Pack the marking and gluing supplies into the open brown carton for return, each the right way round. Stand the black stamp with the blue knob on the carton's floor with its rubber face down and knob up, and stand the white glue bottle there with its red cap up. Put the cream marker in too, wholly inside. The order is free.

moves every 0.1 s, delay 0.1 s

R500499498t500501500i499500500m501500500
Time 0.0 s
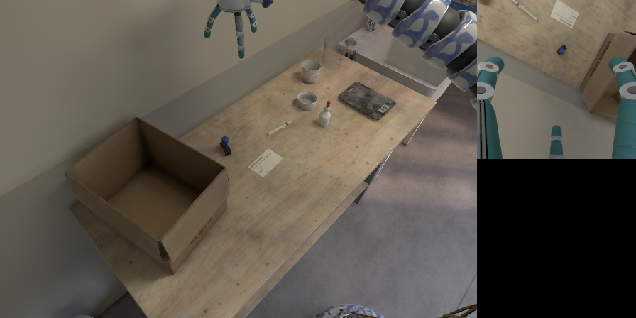C551 R499623462500600500428500430142t500418647i571541647m429541647e557561433

R503503500500503500500t500512500i490494500m510494500
R506510503500507499500
R512520508501513499500t500511499i491495499m509495499
R517528512501517499500t500507499i491495499m509495499
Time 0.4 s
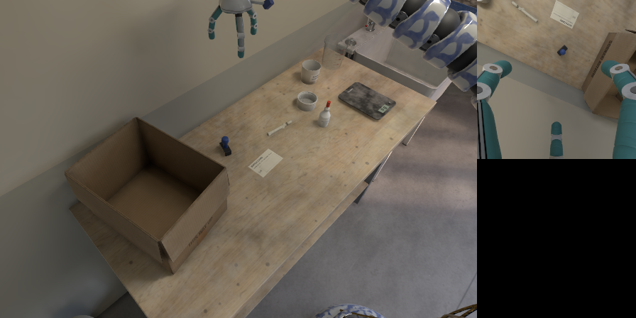C551 R500625463500600500425500434126t500429647i561535647m439535647e558562433

R522533515501521498500t500506500i490495500m510495500
R524537515500523498500t500505500i490494500m510494500e517530516
R524538515500524498500t500506500i489494500m511494500e519521515
R526537515500524499500t500507500i490494500m510494500e522518516
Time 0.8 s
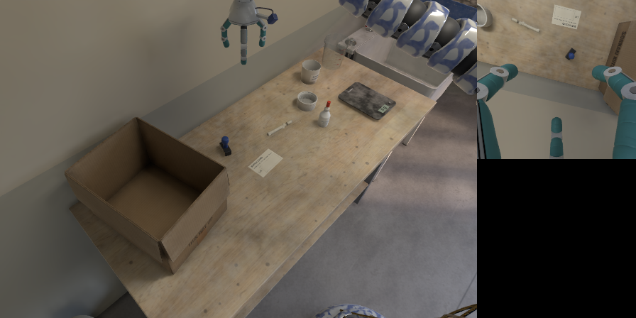C551 R507637468503600500412502453104t500437647i550529647m449529647e563572438

R527537515500524499500t500508500i490494500m510494500
R528539514500524499500t500508500i490494500m510494500
R527540514500524499500t500508500i490494500m510494500
R527539514500525499500t500509500i490494500m510494500
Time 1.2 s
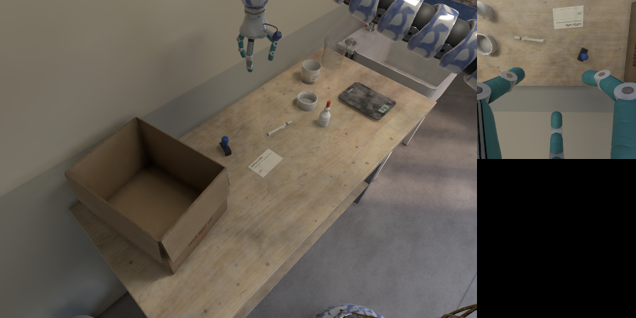C551 R516650474504600499402504480080t500446646i539522647m461522647e570580443

R528539513500525499500t500510500i490494500m510494500
R528540512500524499500t500512500i496497500m504497500
R528539512500524499500t500512500i496497500m504497500
R527539513501524499500t500512500i497498500m503498500
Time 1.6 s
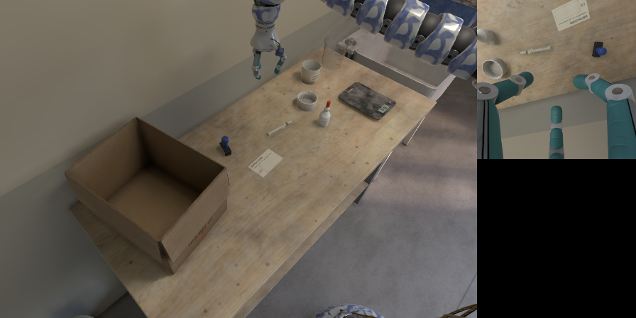C551 R525664479505600498401505509057t500459647i529517647m471517647e578589447

R526538512501524500500t500503499i494497498m506497498
R526539511501524500500t500513496i480489492m520489492
R526539510501524500500t500505499i494497498m506497498
R525540509501524500500t500515496i485492494m515492494
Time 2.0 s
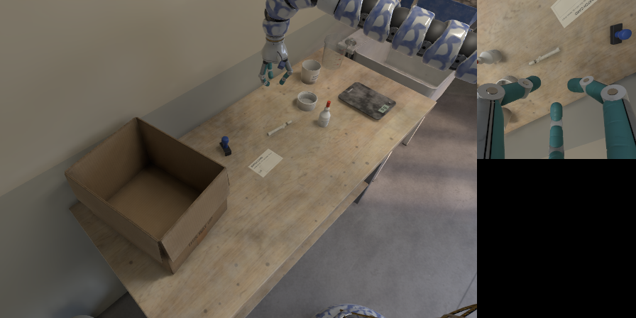C551 R534678484505600497407506536031t500471645i518510643m482510643e586598450

R524540509501524500500t500497502i510506504m490506504
R523540507501523500500
R520538506501521501500
R515534505501519502500
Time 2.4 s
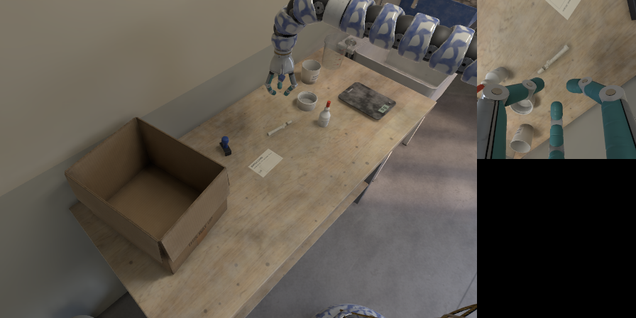C551 R543693487504600496422505563041t500471646i524514646m476514646e593607453

R512528503501515501500
R508522501501512501500
R505515500501507501500
R503507499501504500500
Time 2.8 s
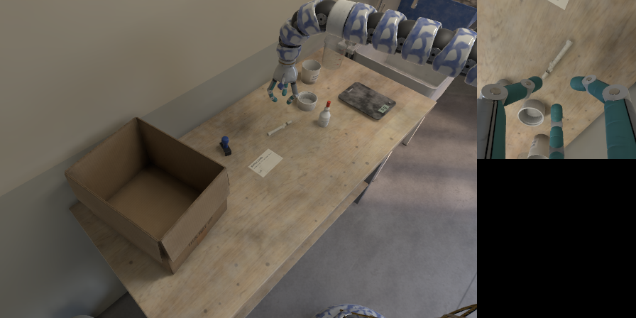C551 R546701489502600497432504573044t500470646i526515646m474515646e596610453

Re498490501
R500499498e496489501
hold
hold
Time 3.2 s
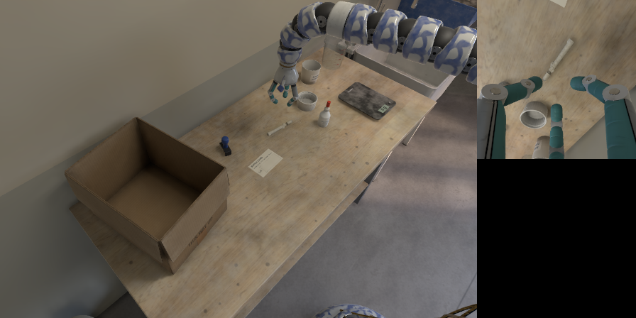C551 R547703489502600497434503575044t500470646i526515646m474515646e596609453

hold
R501500498
R501504498e501507501
R501511498e500513501
R500521498e500522501
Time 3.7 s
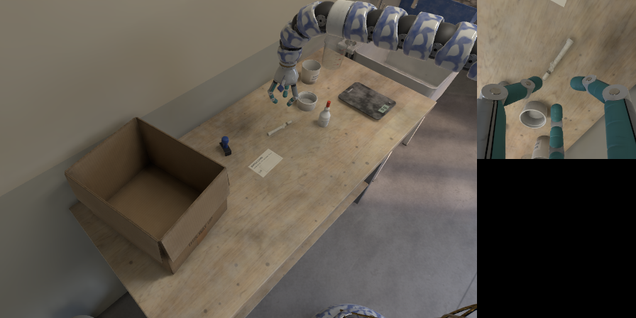C551 R547704489502600497434503575044t500470646i526515646m474515646e596610454

R500526499e499525501
R500529499e499528501
R500528499e500529501
R500528498
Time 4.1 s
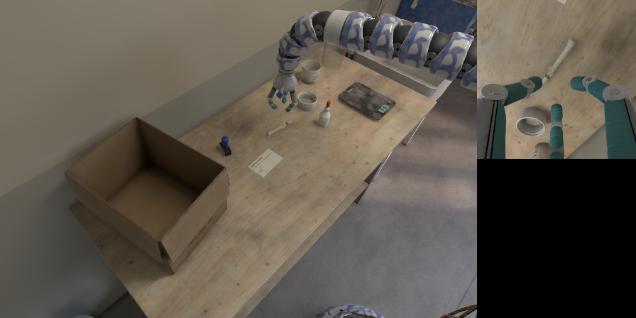C551 R547711489502600497434504575044t500470646i526515646m474515646e595616454

Re502524501
Re500510500
R501510499e501514501
R501518499e501522501
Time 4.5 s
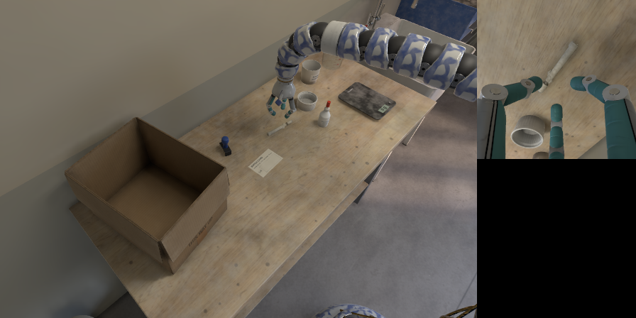C551 R547719488502600497434504575044t500470646i526515646m474515646e595624454

R500522499e501525501
R499519499e501524501
R500512499e501516500
Re501510501
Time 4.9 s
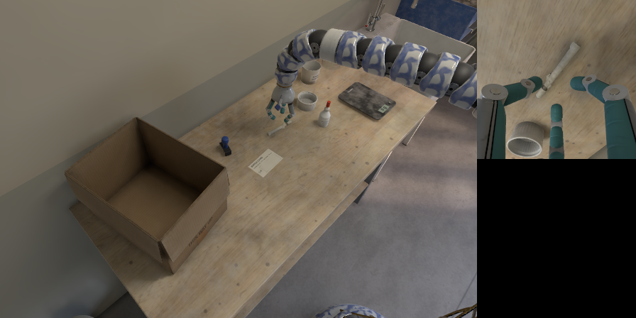C551 R547726489502600497434503575044t500470646i526515646m474515646e596632454

hold
R500499498
hold
hold
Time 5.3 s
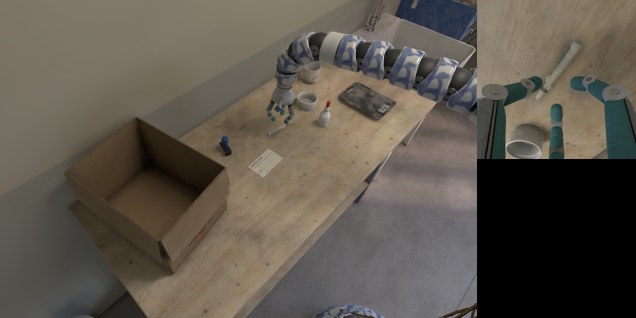C551 R547727489502600497434503575044t500470646i526515646m474515646e596632454

R500500498
R500507499501502501500
R500515500501505501500
R500523501501506501500
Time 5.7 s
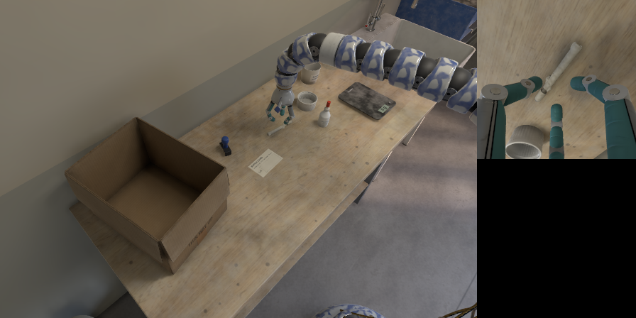C551 R547728489502600498435503576044t500470646i526515646m474515646e596633454

R500526501502506501500
R500524501502504502500
R500521500502503501500
R500516499
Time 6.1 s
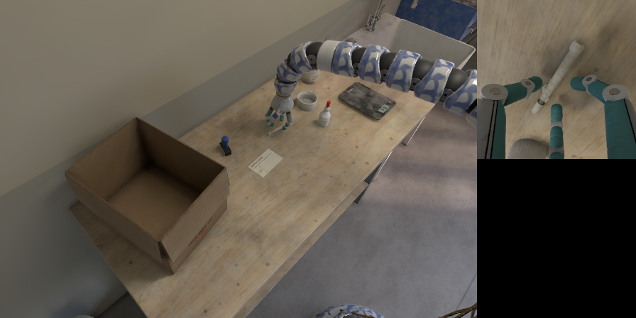C551 R547737489501600499440501580044t500470646i526515646m474515646e595637454

R499513499
hold
hold
R501503498
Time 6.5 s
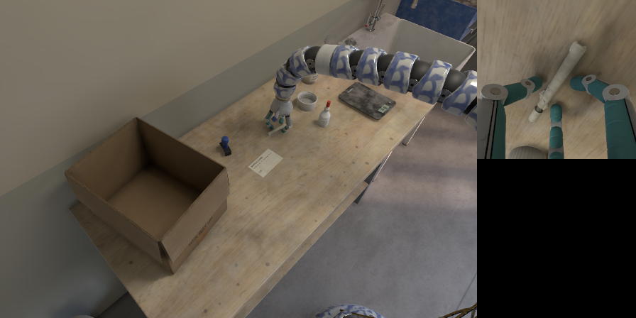C551 R546740490500600500440500580043t500470646i526514646m474514646e594639454

Rt500505499i494497499m506497499
Rt500510497i488494496m512494496
Rt500512496i485491494m515492494
Rt500511497i487493495m513493495
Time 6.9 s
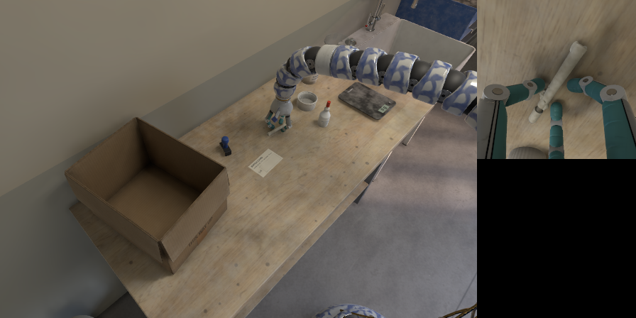C551 R547741490500600500440501580029t500476644i519511644m481511644e594639454

Rt500508498i491495497m509495497
Rt500507499
Rt500508498i496497499m506495498
R500496499i496497499
R500488499t500509497m506494497
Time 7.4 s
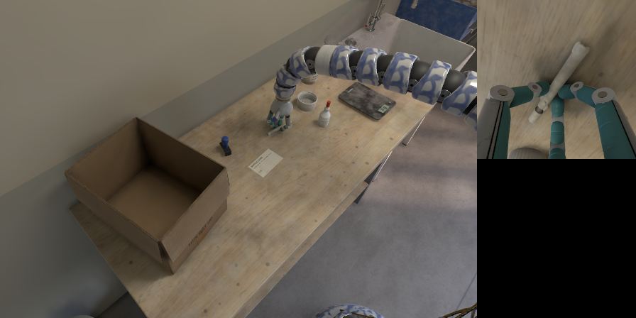C551 R547741490501600499440501580013t500481644i508506641m490509642e594639454

R500478499t500509497i496496498m506494497
R501470498t500510497
R501473498i496495498m506493497
R500483498t500510496i496495498
